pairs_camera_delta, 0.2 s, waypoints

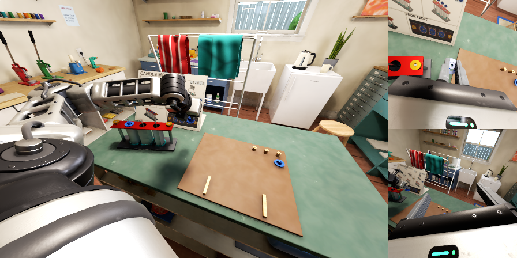R 354 -40 62, -1 -55 83, 91 -34 -22, 110. L -16 -52 533, 18 24 95, 96 17 -22, 14. Base. Head 41 38. Camera 464, 0 -79 -61

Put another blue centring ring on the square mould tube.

R: position x=+0 y=+0 z=+0 rotation rx=+0.0 ry=+0.1 rz=+0.0 | L: position x=-50 y=-8 z=-9 rotation rx=+0.1 ry=-2.9 rz=-1.9 grip=-13 | base forward=+0 left=+0 turn_left=+0.0 | head pan=-0.1 tilt=+0.0
